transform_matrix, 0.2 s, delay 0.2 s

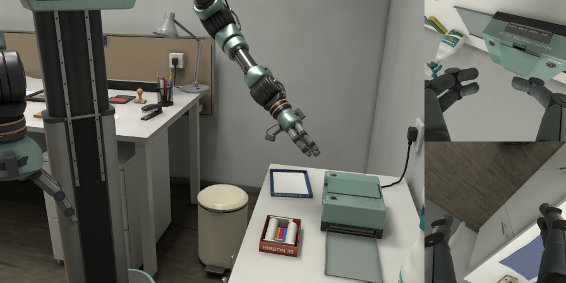R 544 -237 254, 0 0 -100, 0 100 0, 126, tips 0 -75 146, 12 74 147, -12 74 147. L 415 498 176, 79 15 -59, -48 75 -46, 44, tips 0 31 130, 12 -30 130, -12 -30 130. Camera 1180 -258 607, -81 46 -35, 50 87 0
right matrix: -1.000 -0.001 -0.002 0.544 -0.001 1.000 -0.002 -0.237 0.002 -0.002 -1.000 0.254; gripper: 0.126; thumb: 0.000 -0.075 0.146; index: 0.012 0.074 0.147; middle: -0.012 0.074 0.147
left matrix: -0.372 -0.479 0.795 0.415 -0.644 0.750 0.151 0.498 -0.668 -0.456 -0.588 0.176; gripper: 0.044; thumb: 0.000 0.031 0.130; index: 0.012 -0.030 0.130; middle: -0.012 -0.030 0.130

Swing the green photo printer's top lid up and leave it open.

right matrix: -1.000 -0.001 -0.001 0.544 -0.001 1.000 -0.001 -0.237 0.001 -0.001 -1.000 0.253
left matrix: 0.072 -0.759 0.647 0.421 -0.928 0.187 0.322 0.503 -0.366 -0.624 -0.691 0.158; index: 0.012 -0.030 0.131; middle: -0.012 -0.030 0.131
